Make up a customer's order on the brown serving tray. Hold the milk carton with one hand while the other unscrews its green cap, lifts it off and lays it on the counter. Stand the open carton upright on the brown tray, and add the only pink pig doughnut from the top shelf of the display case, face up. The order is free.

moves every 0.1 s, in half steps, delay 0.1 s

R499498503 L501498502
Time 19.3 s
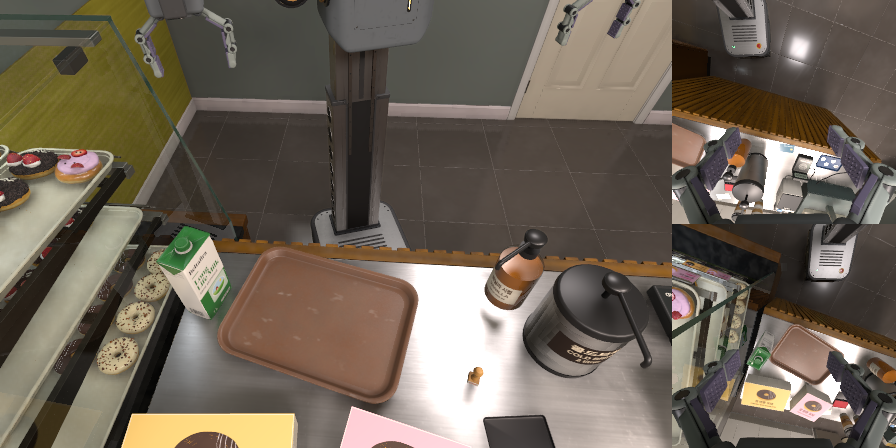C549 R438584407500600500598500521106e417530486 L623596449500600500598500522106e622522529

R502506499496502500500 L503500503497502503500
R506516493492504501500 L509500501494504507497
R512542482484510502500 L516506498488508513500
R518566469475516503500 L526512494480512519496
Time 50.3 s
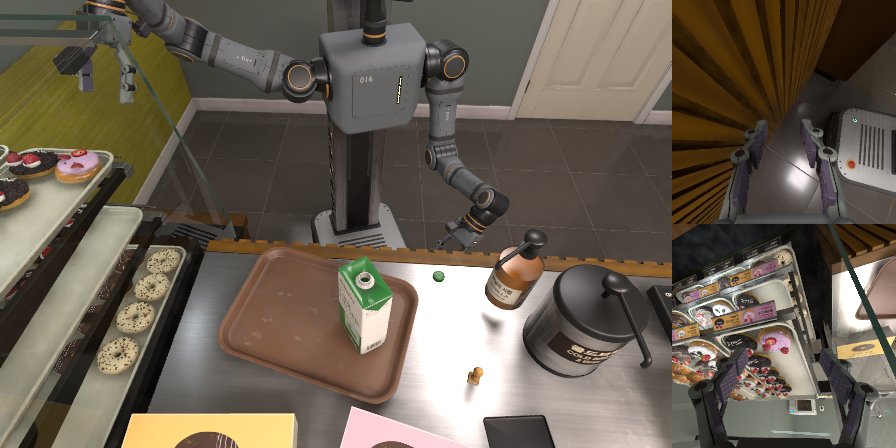C549 R382605422476586455589501454092e402615504 L567740414446579472454500589044e581717506

R439568421493542498500
R444562430492538497500
R449554436492534497500
R455544447492528497500
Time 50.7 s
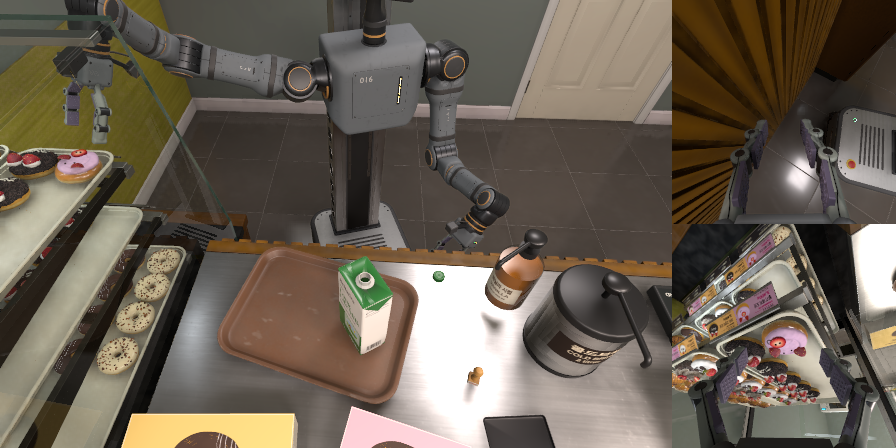C549 R372617409468585458576497435092e399621495 L567740414446579472454500589044e582717506

R464534458492522497500 L501498502
R477520475
hold
hold
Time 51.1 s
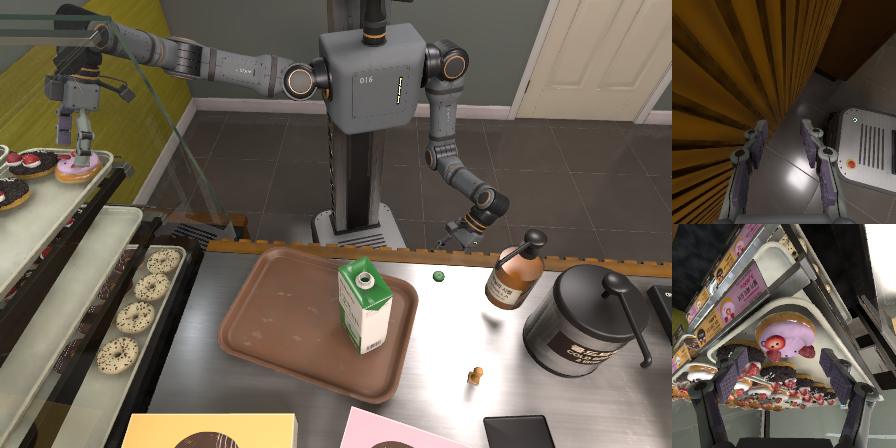C549 R366622403465584459569494427092e400621491 L567740414446579472454500589044e582717506

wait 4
R503500501
hold
hold
R500504500505500496503
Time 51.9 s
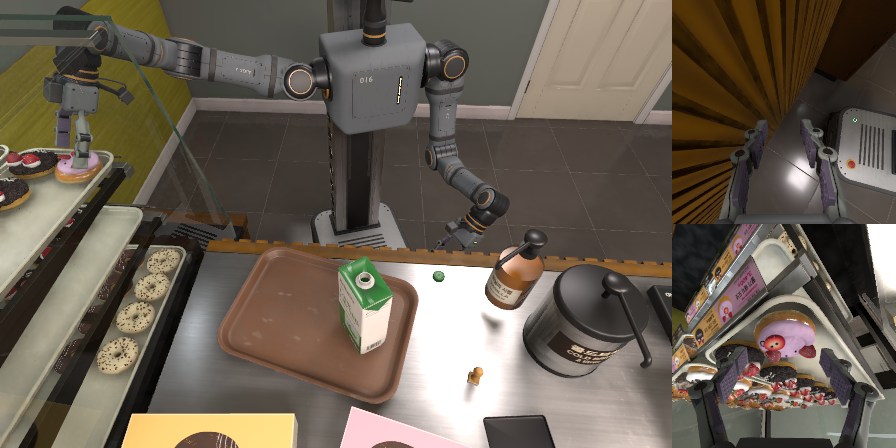C549 R366623402464584459568493427092e400621491 L567740414446579472454500589044e582717506

R499506498508500493500
R499512496509500490500
R500518494509500490500
R499524496
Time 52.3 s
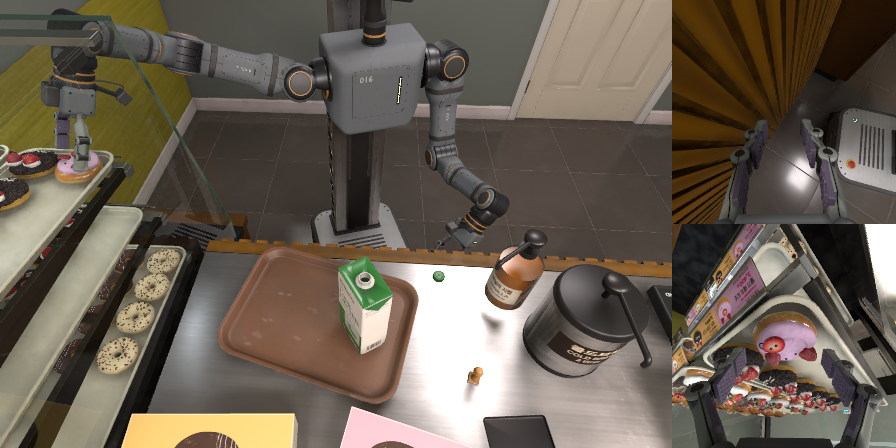C549 R365624401467586462568494427095e402616491 L567740414446579472454500589044e582717506

R499530496504500494500
R500532500503500497500
R502530499503500497500
R503520501
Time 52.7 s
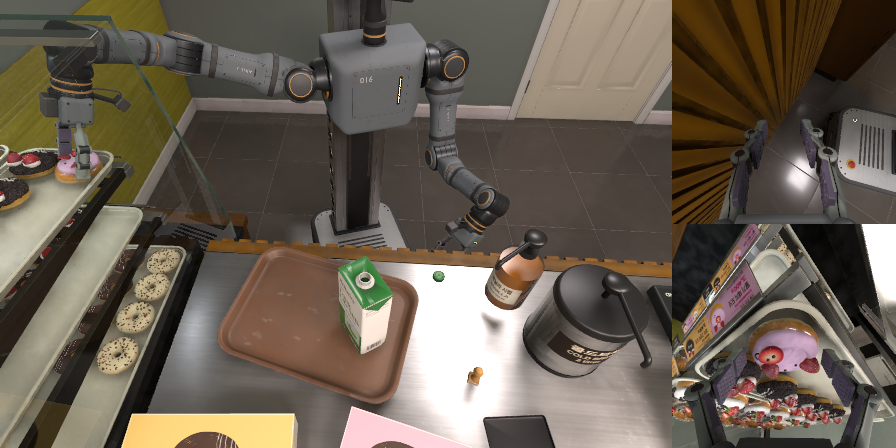C549 R365629400470589465567493427095e402617489 L567740414446579472454500589044e582717506

R503508501
hold
hold
R501498504500500500481
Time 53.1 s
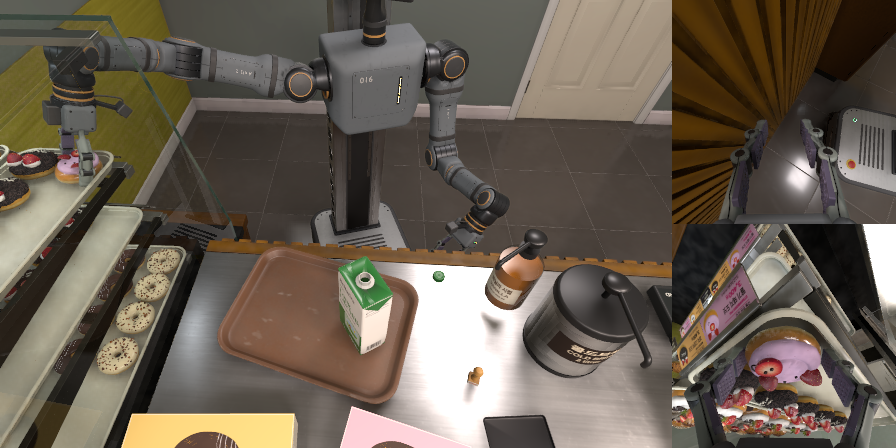C549 R365632400471589466568493427095e401619488 L567740414446579472454500589044e582717506

R501498504
hold
hold
hold
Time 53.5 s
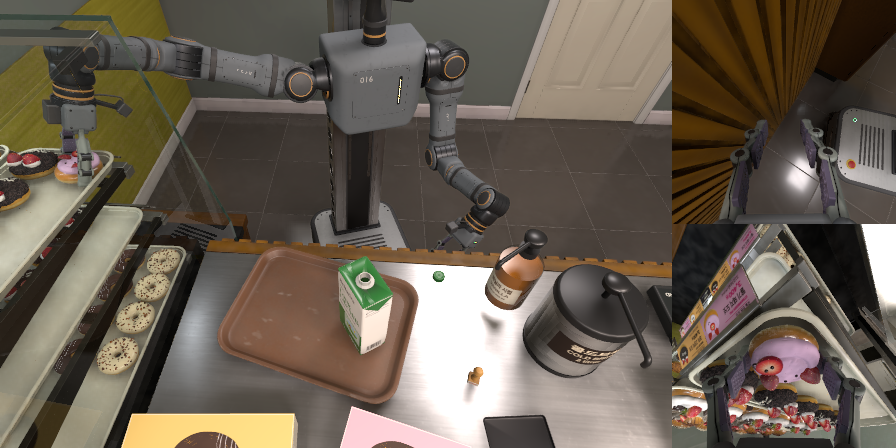C549 R365631400471589465568493427077e401619488 L567740414446579472454500589044e582717506

hold
R500494504
R500482504
R500468511
R504456520499500503500
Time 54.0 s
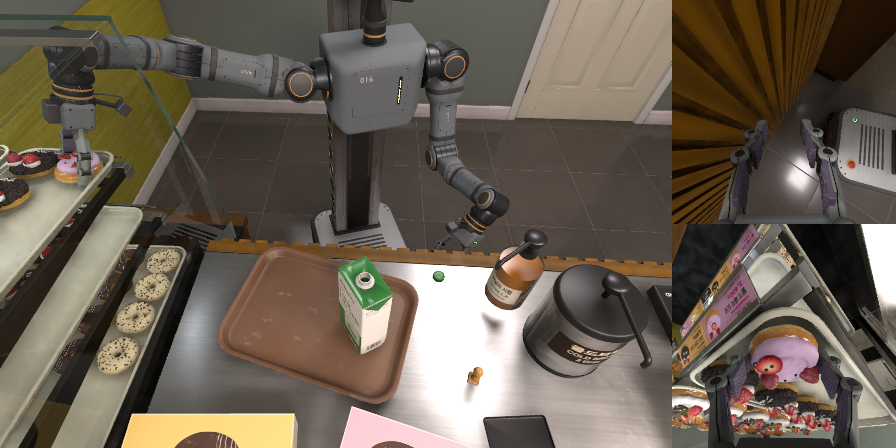C549 R365631400472590466567493427077e401618489 L567740414446579472454500589044e581717506

R507454528
R507458534
R503470529498500501500
R502484521
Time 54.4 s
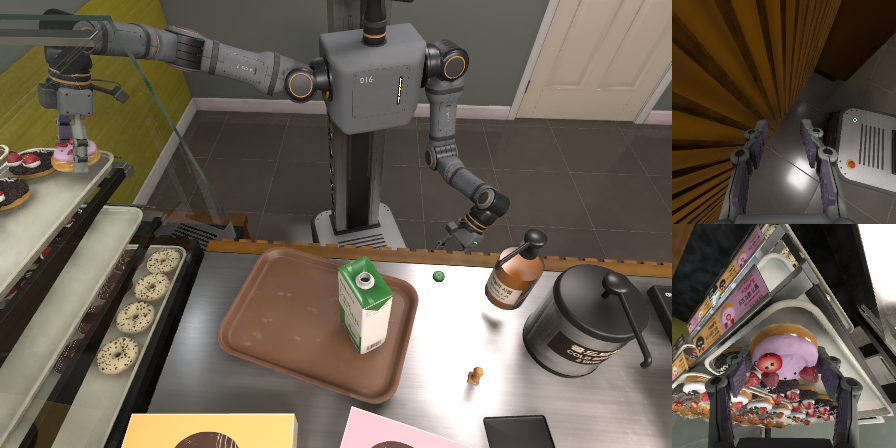C549 R365625402471589465568494427077e403614491 L567740414446579472454500589044e582717506

R502492510
hold
hold
hold
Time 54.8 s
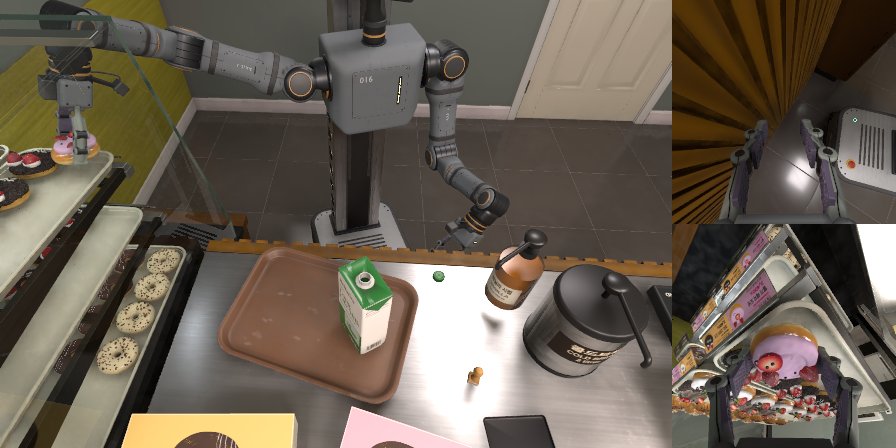C549 R365623405471589465568493427076e402614492 L567740414446579472454500589044e582717506

hold
R502496506
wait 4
R502496506
R504486511501498502500
R507470519500494504500
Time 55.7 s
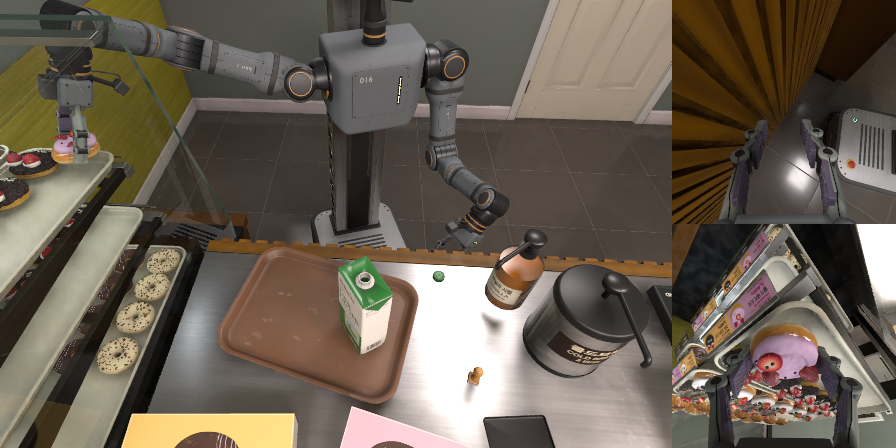C549 R365622405471589465568493427076e402614492 L567740414446579472454500589044e582717506

R513444533500488506500
R521422548501484508500
R533402562502480510500
R546392572502476510500
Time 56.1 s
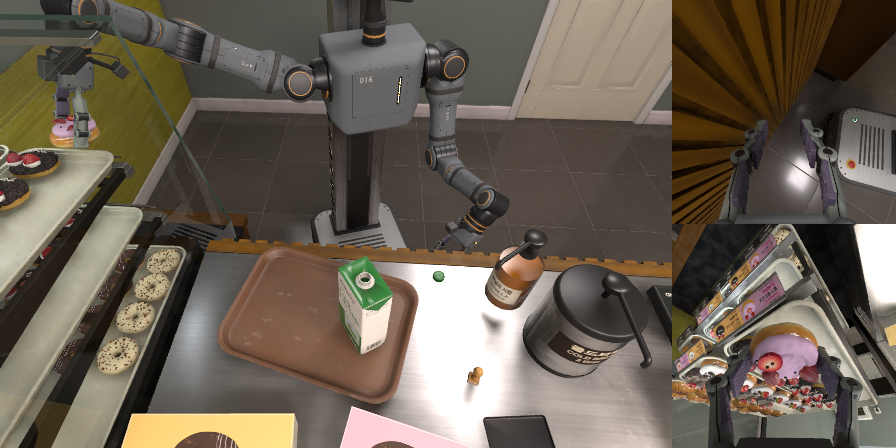C549 R367614410470588463572496431076e404611494 L567740414446579472454500589044e582717506

R563392576503476507500
R578402577504476505500
R596418574507478502500
R611436568510480498500
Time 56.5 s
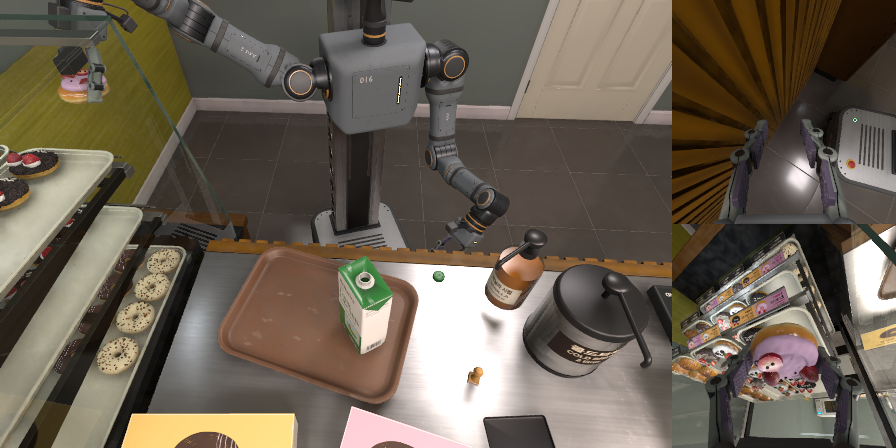C549 R375599421470587461580500440076e409602502 L567740414446579472454500589044e582717506

R627458559514482492500
R637478551516486487500
R643502540519490482500
R642520528522492479500
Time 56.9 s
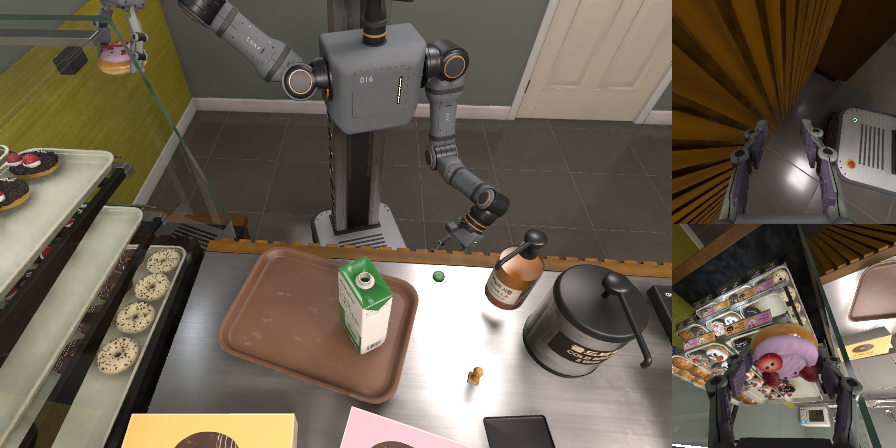C549 R397590431477591465586502449076e415594510 L567740414446579472454500589044e581717506

R640536507522490479500
R635548487520486479500
R625560461516480481500
R613568442510474483500
